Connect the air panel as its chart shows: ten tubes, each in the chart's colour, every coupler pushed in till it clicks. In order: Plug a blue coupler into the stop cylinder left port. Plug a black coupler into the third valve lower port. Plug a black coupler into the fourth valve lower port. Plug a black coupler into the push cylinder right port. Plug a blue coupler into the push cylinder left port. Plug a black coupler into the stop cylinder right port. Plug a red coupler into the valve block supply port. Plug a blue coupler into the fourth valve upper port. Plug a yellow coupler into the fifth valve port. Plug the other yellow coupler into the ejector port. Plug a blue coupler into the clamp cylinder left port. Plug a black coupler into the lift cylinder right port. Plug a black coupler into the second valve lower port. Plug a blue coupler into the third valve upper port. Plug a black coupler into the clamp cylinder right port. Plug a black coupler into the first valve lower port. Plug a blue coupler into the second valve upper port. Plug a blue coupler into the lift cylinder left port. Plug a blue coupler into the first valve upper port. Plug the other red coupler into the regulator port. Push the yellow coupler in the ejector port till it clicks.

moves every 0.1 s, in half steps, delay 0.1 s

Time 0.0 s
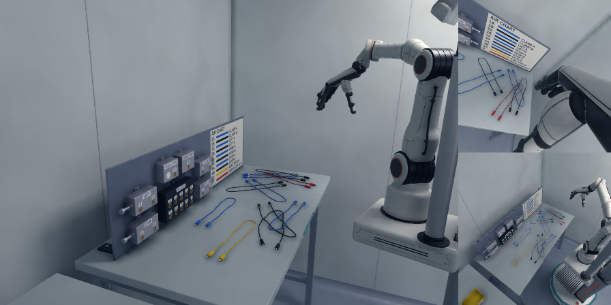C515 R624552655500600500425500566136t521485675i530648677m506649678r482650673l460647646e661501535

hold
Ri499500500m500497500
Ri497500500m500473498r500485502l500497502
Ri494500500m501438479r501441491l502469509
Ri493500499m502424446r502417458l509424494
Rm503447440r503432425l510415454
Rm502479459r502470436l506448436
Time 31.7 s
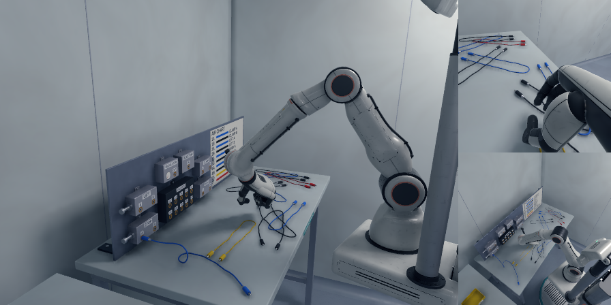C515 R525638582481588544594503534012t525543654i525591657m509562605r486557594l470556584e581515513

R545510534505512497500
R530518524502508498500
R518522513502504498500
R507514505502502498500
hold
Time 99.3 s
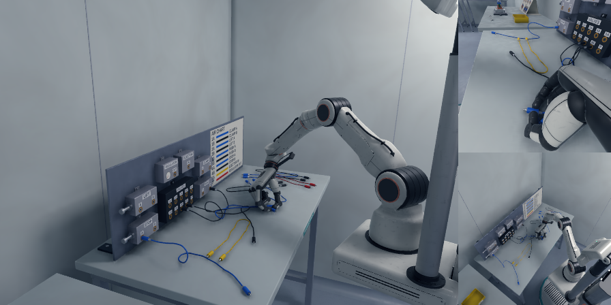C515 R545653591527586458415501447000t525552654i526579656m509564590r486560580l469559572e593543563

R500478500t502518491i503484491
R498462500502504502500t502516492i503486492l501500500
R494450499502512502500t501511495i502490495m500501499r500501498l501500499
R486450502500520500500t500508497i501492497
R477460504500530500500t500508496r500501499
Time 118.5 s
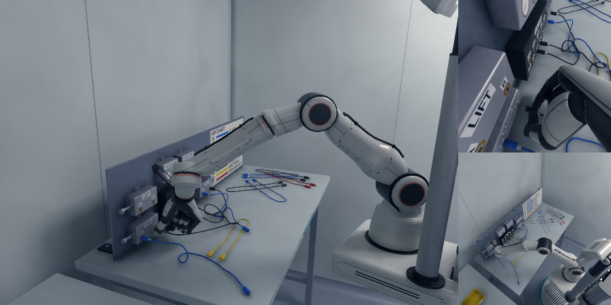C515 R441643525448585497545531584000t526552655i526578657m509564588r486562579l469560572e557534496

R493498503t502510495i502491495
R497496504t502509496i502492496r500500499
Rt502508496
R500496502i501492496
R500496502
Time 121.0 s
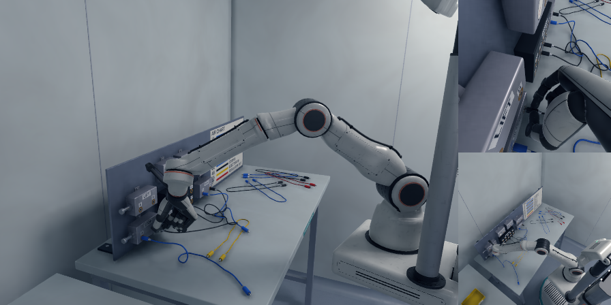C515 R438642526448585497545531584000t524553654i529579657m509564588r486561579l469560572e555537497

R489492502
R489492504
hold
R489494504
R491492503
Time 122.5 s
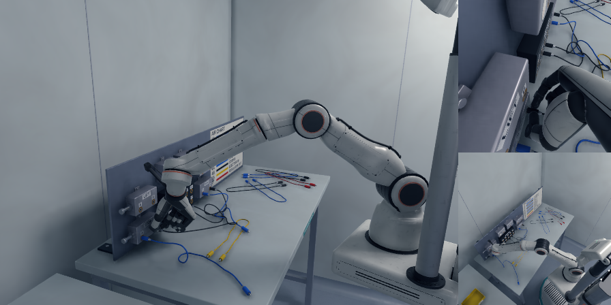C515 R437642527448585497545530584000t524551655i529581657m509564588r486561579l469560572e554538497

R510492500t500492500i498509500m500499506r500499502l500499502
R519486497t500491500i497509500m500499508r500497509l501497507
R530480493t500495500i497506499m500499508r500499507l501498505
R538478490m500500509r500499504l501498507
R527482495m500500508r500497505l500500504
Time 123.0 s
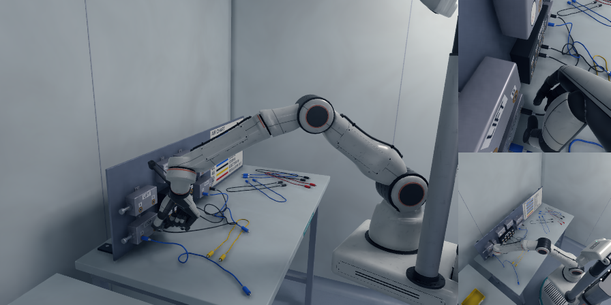C515 R442639526448585497545531584012t524542655i525590657m509562599r486559586l469557578e559532496

Rm500499506r500498507l500501504
R502500500l501500502
Ri499500500l501500502
R504496499t500497500i499503500m500500501r500500501
R511490496t500492500i499508500l500499501
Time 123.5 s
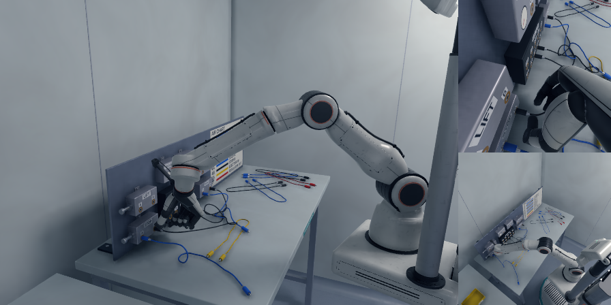C515 R444638525448585497545530584013t524542655i525591656m509561605r486557593l470557583e559531496

R519482493t500491501i499509500l500499501
R526476488t500494500
R529472487l501499501
R524472490
R517474495
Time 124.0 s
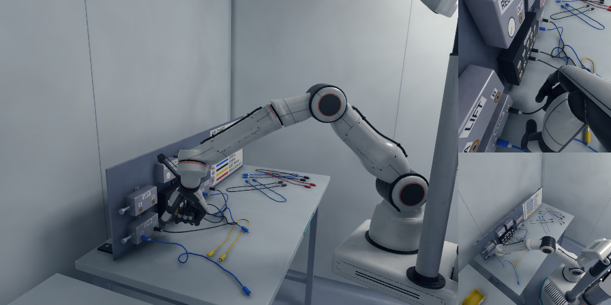C515 R449632523448585497545531584026t524533655i524600657m509562605r486557594l470555585e565525495

R511484498
hold
hold
hold
hold
hold
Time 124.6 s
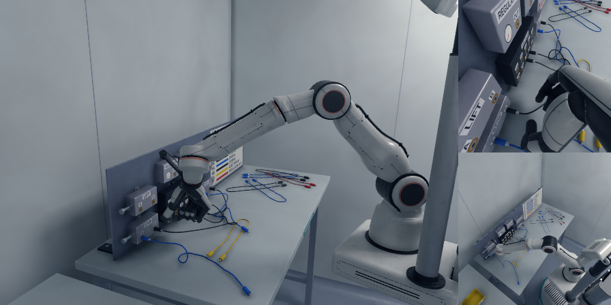C515 R450630522448585497545530584026t524533655i524600657m509562605r486557594l470555585e566524495

R504496501
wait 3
B501496500
B505486500
B510472500
B514459500
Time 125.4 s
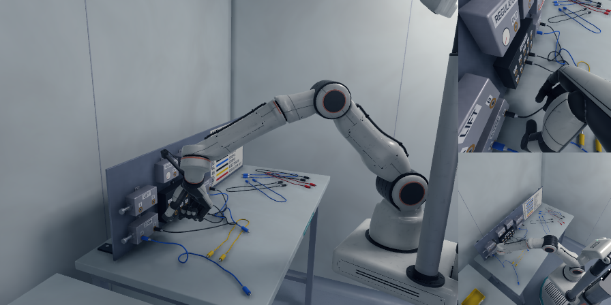C515 R453630528448586497546530584026t524533655i524600657m509562605r486557594l470555585e569524501

B517451500
B518450500
B516453501
B513460501
B509473500
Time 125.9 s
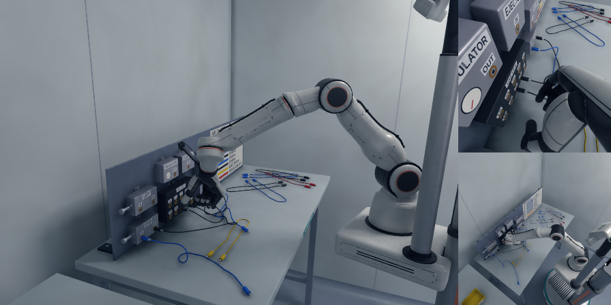C515 R463630553448585497545531584026t524533655i524600657m509562605r486557594l470555585e579524526

B504489499
hold
hold
hold
hold
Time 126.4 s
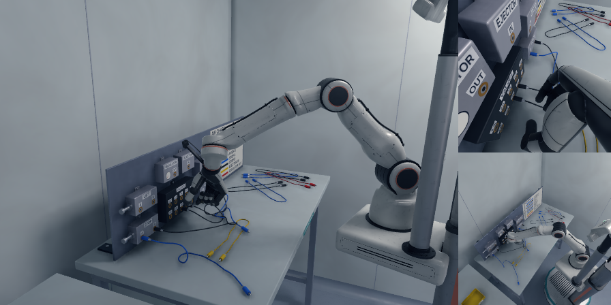C515 R464630556448586497545530584026t524533655i524600657m509562605r486557594l470555585e580524529

hold
hold
hold
R514498511500508498500
R526500523501516496500
R537502533501522494500
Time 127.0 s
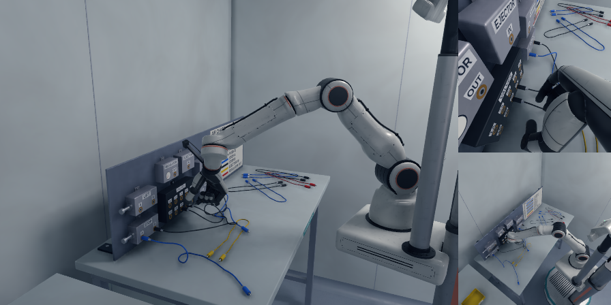C515 R466631558449586499549530582026t524533655i524600657m509562605r486557594l470555585e580524529

R548502541502530490500
R562502553500540488500
R574504566500546486500
R583504573503550484500
R586504576503554482500
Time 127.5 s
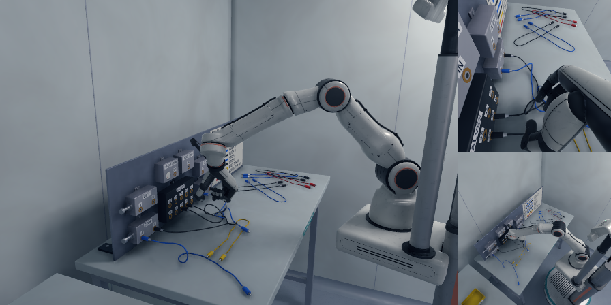C515 R482632573460590516577523560026t524533655i524600657m509562605r486557594l470555585e579525534

R588506576503556482500
R590508578503556482500
R590506578503556484500
R592506579503556484500
R590506578505554485500
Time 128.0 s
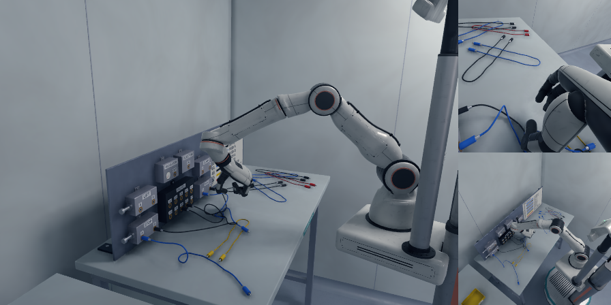C515 R507634595486594531599510514026t524533655i524600657m509562605r486557594l470555585e576530546

R592506581505556485500
R592506581502556486500
R594508581502556488500
R594506581504554489500
R594506579504554489500
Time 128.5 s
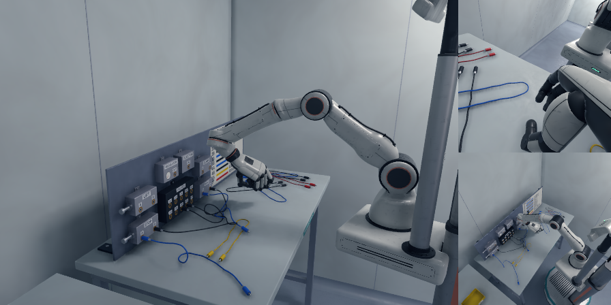C515 R533635617515593533593498463026t524533655i524600657m509562605r486557594l470555585e577538563

R594506579504554489500
R594506579506552491500
R596506579506554491500
R594506577505552493500
R594508577507550495500
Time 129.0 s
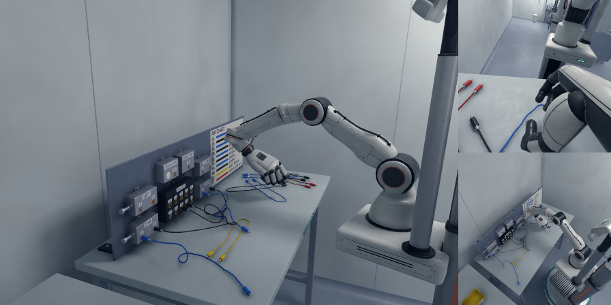C515 R560637638538590523562494422026t524533655i524600657m509562605r486557594l470555585e584548584

R593506573509550495500
R582504563509544495500
R570504555507536497500
R556506542507528497500
R543510532507520497500
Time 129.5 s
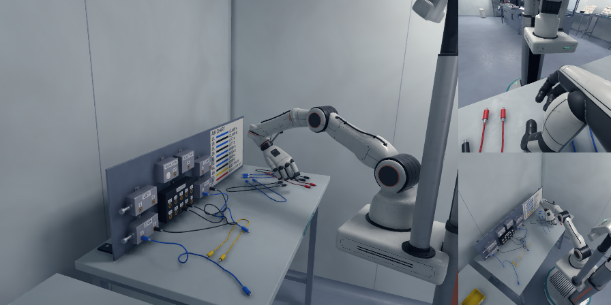C515 R582639655548587509524498403026t524533655i524600657m509562605r486557594l470555585e596557599

R525518519504512499500
R514522511504506501500
R508514503
hold
hold
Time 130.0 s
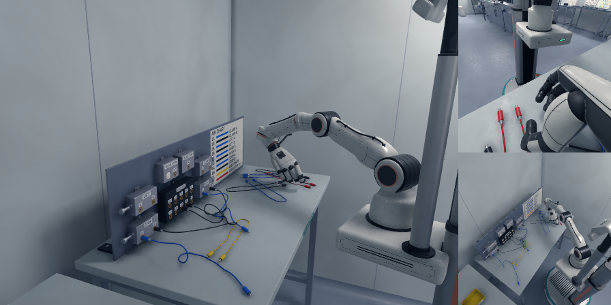C515 R588643659549587508515500401026t524533655i524600657m509562605r486557594l470555585e598560602

R500498498500500500500
hold
hold
R500498498
hold
R511500498
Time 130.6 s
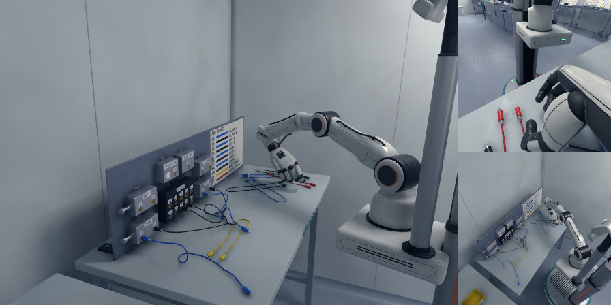C515 R587643659549587508515500401026t524533655i524600657m509562605r486557594l470555585e598561602

R528504501500498500500
R540508501500496500500
R542514501500494500500
R534520502
R522524500500496500500
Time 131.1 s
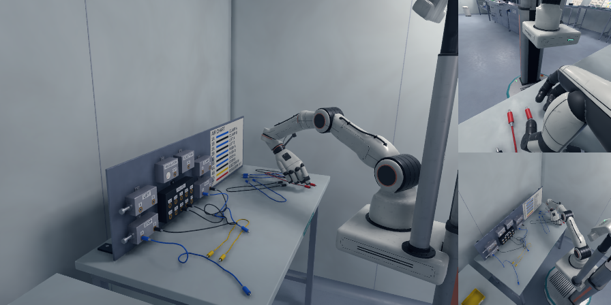C515 R596646660549587509519500402026t524533655i524600657m509562605r486557594l470555585e601556602

R513524498
R504522499
R500518498
R500516498
R500508498t500507500i500495500
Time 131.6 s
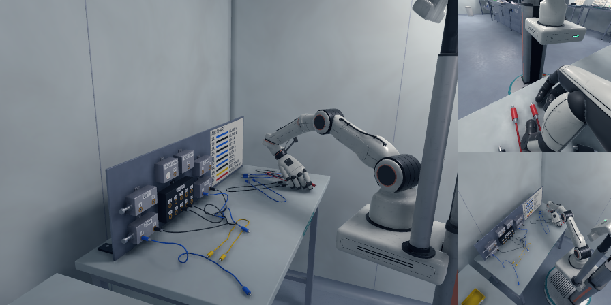C515 R598653660549586510520500402026t524533654i524600656m509562605r486557594l470555585e601559603

hold
hold
Rt500502500i500496500
R502502500i500496500
Ri500496500
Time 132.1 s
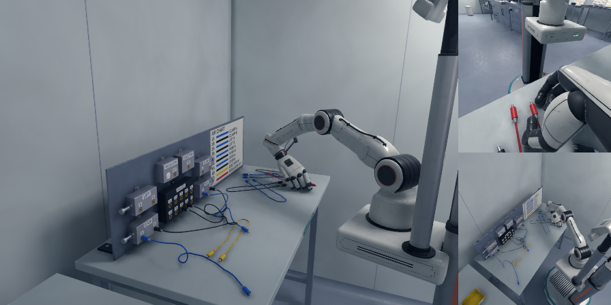C515 R598653660549587510520500402015t524541654i524593656m509562605r486557594l470555585e601559603

R502502498t500502501i500496501
Rt500502501i500496501
Rt500503501i501496501
Rt500503500i501495500
Rt499503500i500495500
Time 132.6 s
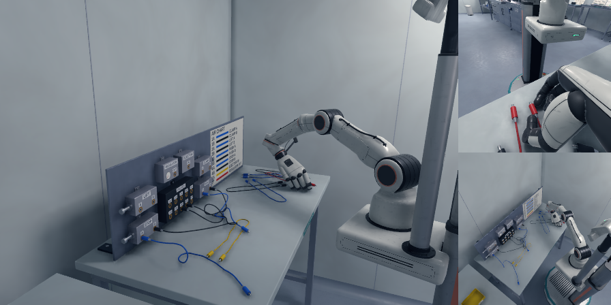C515 R598653660549587510520500402009t525544655i525587656m509562605r486557594l470555585e601559603

Rt499503500i500495500
Rt499500500i500499500
Rt500503498i501496498m500500497r500501497l500501498
Rt500508497i501492496m500499495r500500496l501500496
Rt500509497i501492496r500500496l501501496
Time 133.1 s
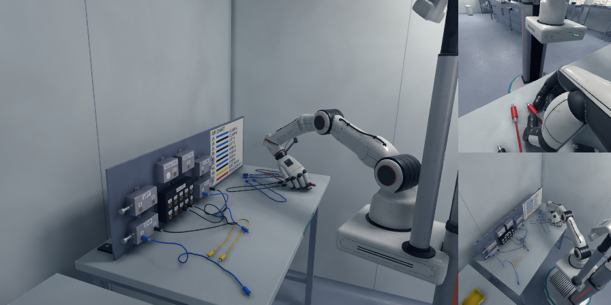C515 R598653660549587510520500402002t525547653i526581655m509561602r486557591l470556582e601559603

Ri501494498m500500495r500500496l501501496
Rt500503500i500497500m500500495r500500496l501501496
Rt500500501i500500501r500501496
Rt500501500i500499500m500500496r500501496l500501497
Ri500498499m500500496r499501496l500501497
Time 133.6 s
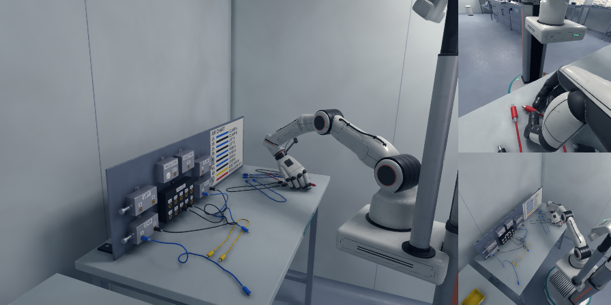C515 R598653660549587510520500402000t525550653i526579655m509561595r486557585l470557577e601559603

Rt500503499i500497499m500500496r499501496l500501497
Rt501504499i501496498m500501497l500501497
Rt501505498i501495498m500502498r500502498l500501498
Rm500502498r500502498
Rt500507498i501493498m500502498
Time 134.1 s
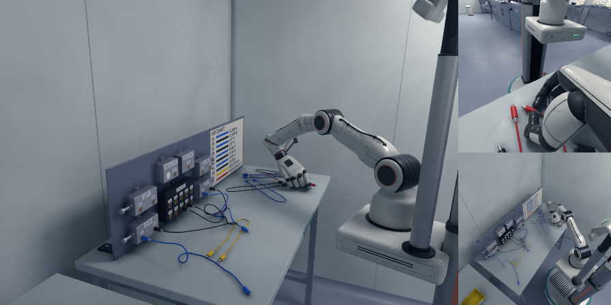C515 R598653660549587510520500402000t525551653i526579655m509563590r486559580l469559573e601559603

Rr499502499
hold
Rt501507498i501493497
hold
hold
R502486498t501512495i502489494m500500501
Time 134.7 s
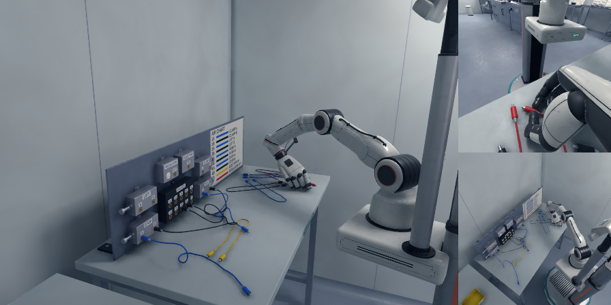C515 R598653660549587510520500402000t525551653i526578656m509564589r485561580l469559573e601559603

R500472500502498500500t502516494i503485492
R497454506504494499500t502514494i503487492
R494438509505488497500t502510496i502490495m500500499r500501499l500501499
R489422514507482495500t502508497i501492496
R486408522510476492500t502510496i501490495
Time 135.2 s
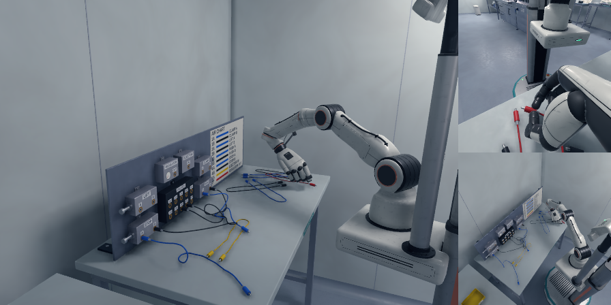C515 R596639663549585518529503404000t524552654i526578656m509564589r486561579l468560572e601551599

R483398528510472490500t502511495i502488494
R480390531512468490500t503513494i503487493l501499500
R482386531514466488500t503515493i503485492
R483386529514466488500t503517492i503484490
R482386531512468490500
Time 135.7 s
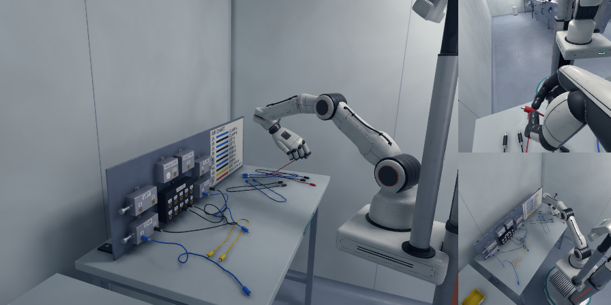C515 R591610673546578542557510418000t524552654i527578656m509564589r486562579l469559572e598539589

R482384533512468490500
R482386533512468490500
R482386533514468490500
R484386536514468492500
R484384536514466492500t503515492i502485491
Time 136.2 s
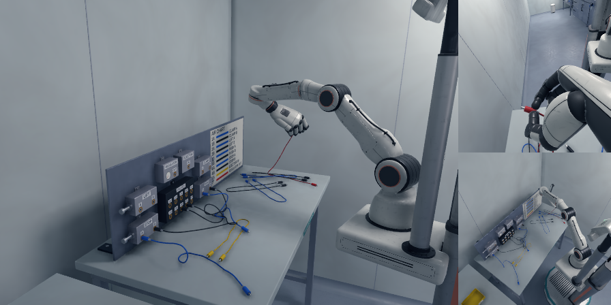C515 R585578684536570562579512440000t524552654i527578657m509564589r486562579l469559572e599531581

R485386538514466492500t503516492
R484388536513468494500i503484490
R483386538513468496500t504517492
R486386536513466496500
R486386536515466496500
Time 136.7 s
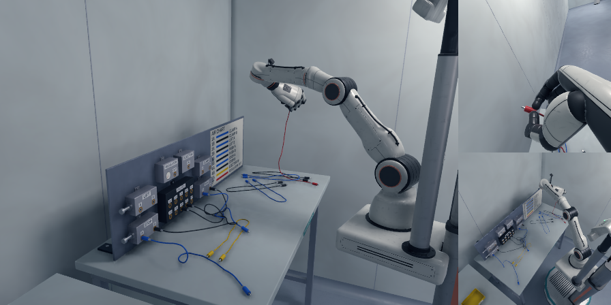C515 R580547695517562577594512469000t524552654i526578656m509564589r486562579l469559572e602524575

R484386532515466496500
R485384528515466496500
R488382520516466499500
R490376510516468501500
R490380500514470500500
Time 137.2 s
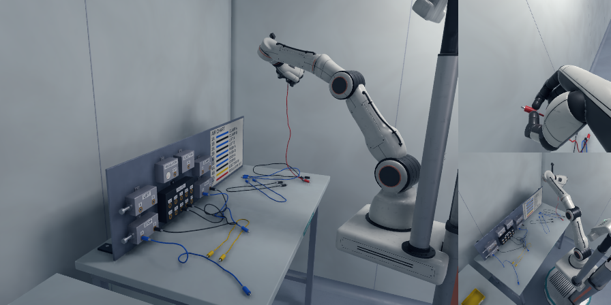C515 R574515703494551586599512500000t524552654i526578656m509564589r486562579l469559572e607518571

R491380492514470498500
R495382485514470500500
R497396481512474500500
R497412483512478500500
R496432487510482500500
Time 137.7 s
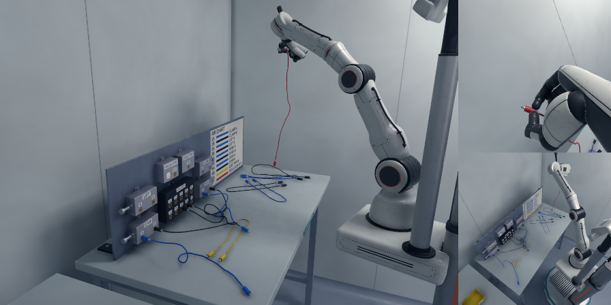C515 R571486700473543586596509525000t525552654i526578656m509564589r486562579l469559572e612513565

R500446488508486501500
R501470492504492501500
Rt504515493i503486492
Rt504513494i503487493
Rt503509496i501491495m500501499r500500499l500501500
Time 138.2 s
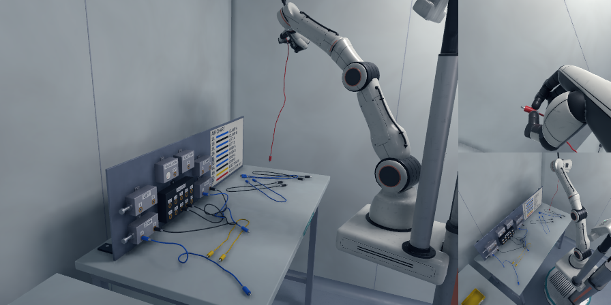C515 R570479698468540586595508532000t525552654i528578657m509564589r486562579l469559572e614512563

Rt502507497i499493496
hold
Rm500499501l501499500
R503500496
hold
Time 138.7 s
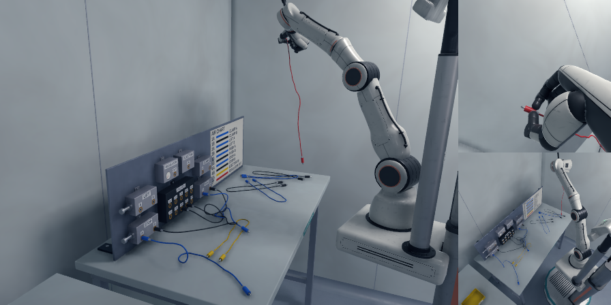C515 R571479698468540586595508531000t525552654i526578656m509564588r486561579l468559571e614511563

hold
hold
hold
hold
hold
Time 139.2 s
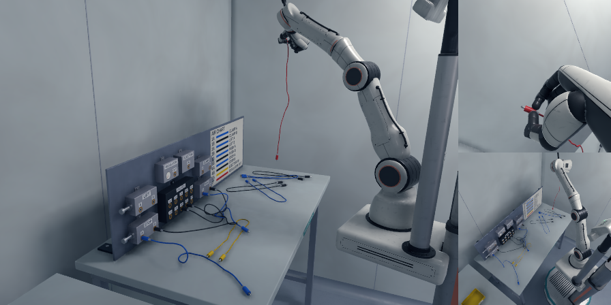C515 R571479698468540586595508532000t525551654i526578656m509564589r486561578l469559571e614511562

hold
hold
hold
R499496484
R496496467498500502500
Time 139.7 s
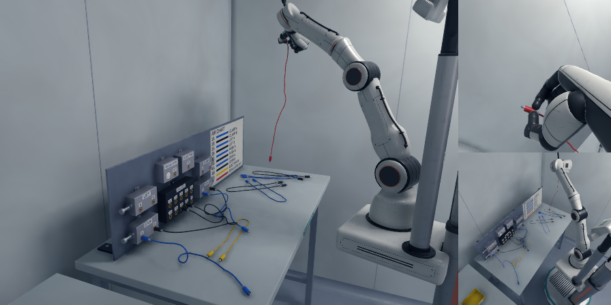C515 R570479697468540586595508532000t525552654i526578656m509564589r486561578l469559571e615511562

R493494446494500501500t503509496r500500501l501500501
R489494433492498501500t503510495i502491495
R486496414492498501500t503512494i502489494
R483496398490498500500t503514494i503488493
R481496385488496500500t503516493i503486492
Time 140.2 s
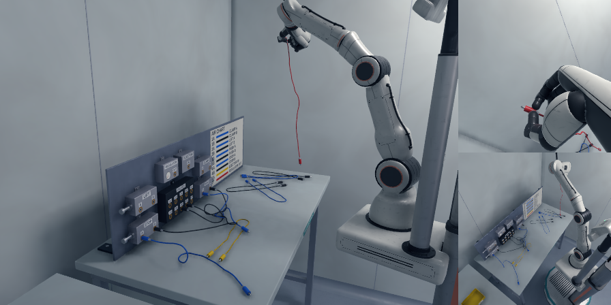C515 R566478677466545583594511532000t526552654i526578656m509564589r486561580l469559572e620505549

R480498379488494500500t503517491i503484490
R481500377487492502500
R481504377487490502500
R481508375487488502500
R480510379487488502500
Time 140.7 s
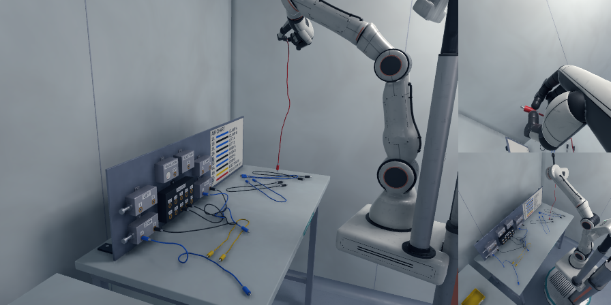C515 R560479642460551576591515538000t526552655i528578657m509564589r486561580l469559572e632501534

R480518381487488502500
R478528381486486502500
R479542387486486502500
R478556395486486502500
R476572404484488499500
